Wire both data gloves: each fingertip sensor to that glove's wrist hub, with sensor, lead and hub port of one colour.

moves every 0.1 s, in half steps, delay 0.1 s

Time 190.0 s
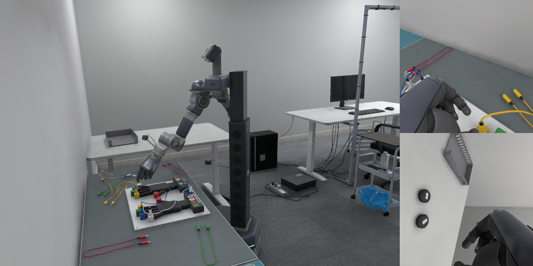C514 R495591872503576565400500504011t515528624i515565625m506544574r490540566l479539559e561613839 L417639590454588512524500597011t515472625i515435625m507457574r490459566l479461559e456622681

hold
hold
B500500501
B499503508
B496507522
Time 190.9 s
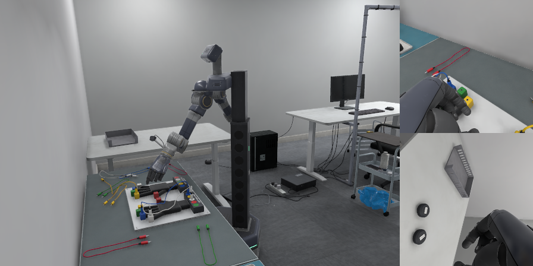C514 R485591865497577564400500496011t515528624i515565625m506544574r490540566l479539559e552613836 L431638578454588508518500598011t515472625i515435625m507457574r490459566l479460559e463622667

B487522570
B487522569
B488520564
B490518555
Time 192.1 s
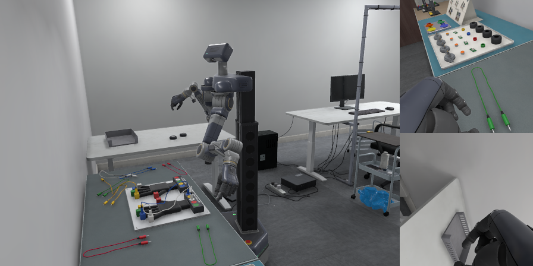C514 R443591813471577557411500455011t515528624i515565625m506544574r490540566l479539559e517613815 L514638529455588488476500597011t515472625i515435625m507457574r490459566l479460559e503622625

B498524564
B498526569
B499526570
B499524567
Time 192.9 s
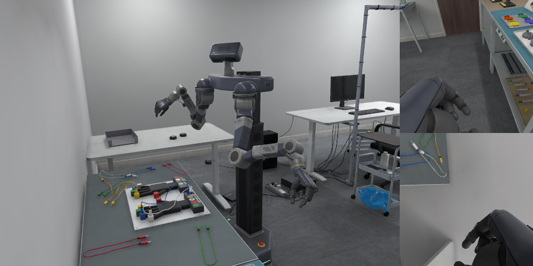C514 R421591749451576543434500425011t515528624i515565625m506544574r490540566l479539559e488613780 L592639512462588473441500581011t515472625i515435625m507457574r490459566l479460559e546621599

B500504511
B502503509
B504507520
B506513537
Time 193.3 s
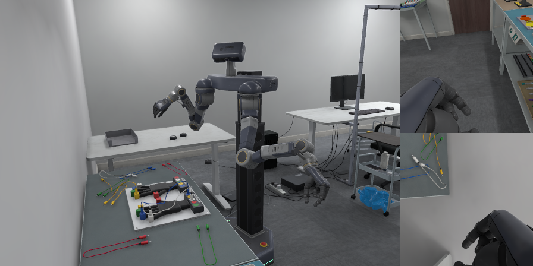C514 R419591740449576540438500421011t515528624i515565625m506544574r490540566l479539559e485613775 L604638513463588470437500578011t515472625i515435625m507457574r490459566l479460559e552622597

B508518550
B509522560
B510524566
B510525569
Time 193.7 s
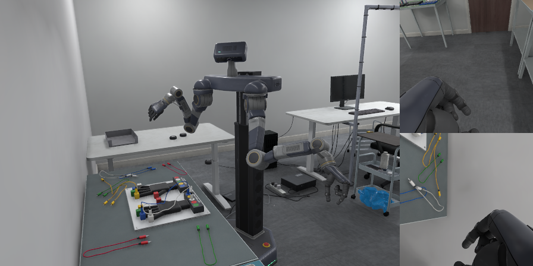C514 R415591713444576532451500413011t515528624i515565625m506544574r490540566l479539559e475613757 L630639515468588466426500568011t515472625i515435625m507457574r490459566l479460559e568622590

B510524568
B509522563
B508519555
B507516545
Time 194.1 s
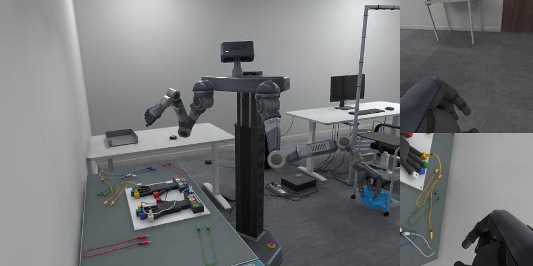C514 R417591674439576520469500405011t515528624i515565625m506544574r490540566l479539559e466613729 L668639524476588460414500551011t515472625i515435625m507457574r490459566l479460559e591621586

B505511531
B503505516
hold
hold
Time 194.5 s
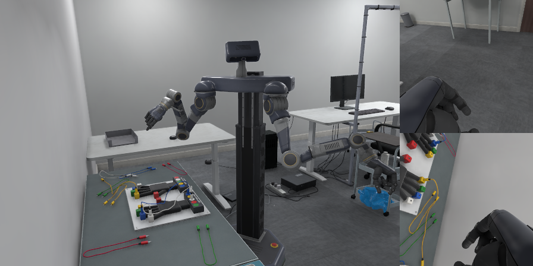C514 R421591655437576514479501402011t515528624i515565625m506544574r490540566l479539559e464613715 L686639532480588458409500542011t515472625i515435625m507457574r490459566l479460559e603621585

hold
hold
hold
hold
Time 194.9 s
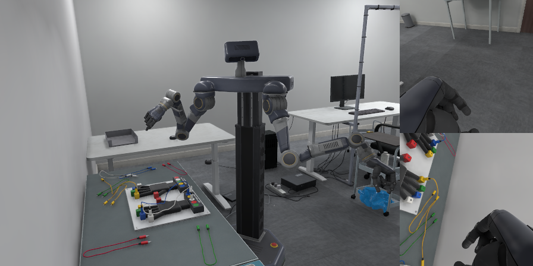C514 R420591656437576514479500402011t515528624i515565625m506544574r490540566l479539559e464613715 L685639532480588457409500542011t515472625i515435625m507457574r490459566l479460559e603622585

hold
hold
L494492503503506497500
L487488504507514496500
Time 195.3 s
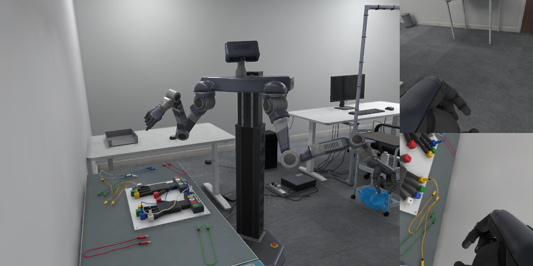C514 R420591655437576514479500402011t515528624i515565625m506544574r490540566l479539559e464613715 L685639532480588457409500542011t515472625i515435625m507457574r490459566l479460559e603622585

L479482503512520495500
L473478503513526494500
L469474504513528491500
L464472505513530488500
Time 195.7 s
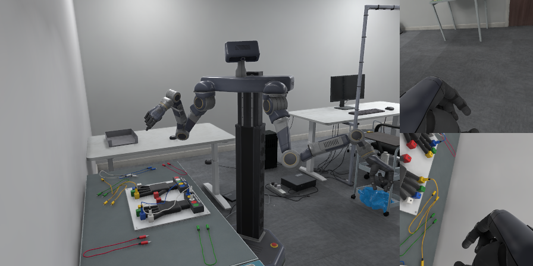C514 R420591655437576514479500402011t515528624i515565625m506544574r490540566l479539559e464613715 L681635533478592468416500555011t515472625i515435625m507457574r490459566l479460559e604621584

L461472505513532488500
L461474505513532488500
L461474505513530488500
L461474505512530487500
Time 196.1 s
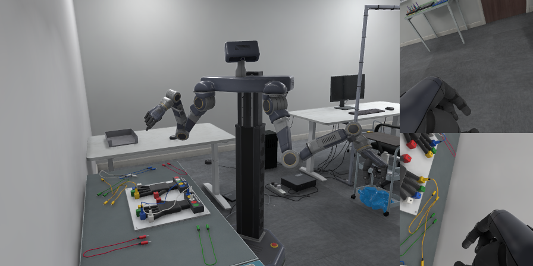C514 R420591655437576514479500402011t515528624i515565625m506544574r490540566l479539559e464613715 L674630534481596481430501571011t515472625i515435625m507457574r490459566l479460559e604621585

L460472506511530485500
R499502501 L459474508509532486500
R483514499500506503500e511520479 L459474508509532486500
R465530497501512504500e522540456 L460472506508530485500
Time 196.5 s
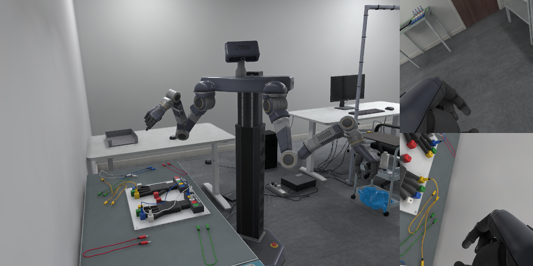C514 R420591655437576514479500402011t515528624i515565625m506544574r490540566l479539559e464613715 L664624535490599494451500587011t515472625i515435625m507457574r490459566l479460559e604621585

R448544493501518507500e535556434 L457472506507530483500
R435554491502522509500e544558423 L457474506505530482500
R424560490502524509500e543544440 L457474506504530483500
R418562490504526510500 L457474509504532483500
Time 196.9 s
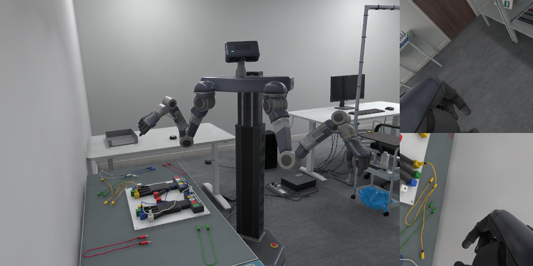C514 R411599654436574521469500405011t515528624i515565625m506544574r490540566l479539559e471624702 L656619537502600500470500595011t515472625i515435625m507457574r490459566l479460559e603622586

R418564490504526510500 L457474512504532483500
R418564490504524510500 L456474510504530483500
R416564490504524510500 L457474509501530483500
R417564488505524509500 L457474509498530483500
